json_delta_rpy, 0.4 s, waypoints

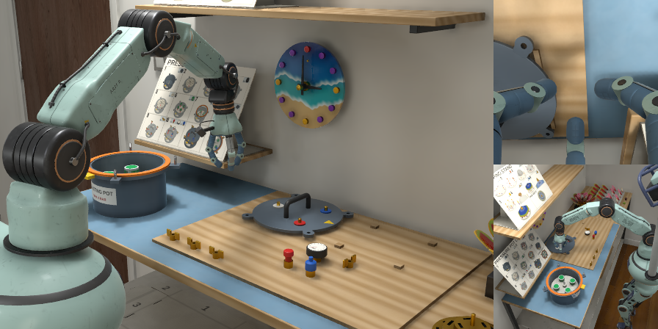R 623 146 155, 7 -4 -100, 57 82 0, 40, tips 0 -28 146, 24 14 146, -24 14 147. Base. Camera -560 -1015 658, 70 65 -29, 68 -74 0

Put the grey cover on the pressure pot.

{"arm": {"position": {"x": 70.4, "y": -134.9, "z": -39.8}, "rotation": {"roll": -1.1, "pitch": -0.9, "yaw": 27.3}, "index": {"index_x": -0.2, "index_y": -0.2, "index_z": -0.1}, "middle": {"middle_x": 0.1, "middle_y": 0.0, "middle_z": 0.0}}}
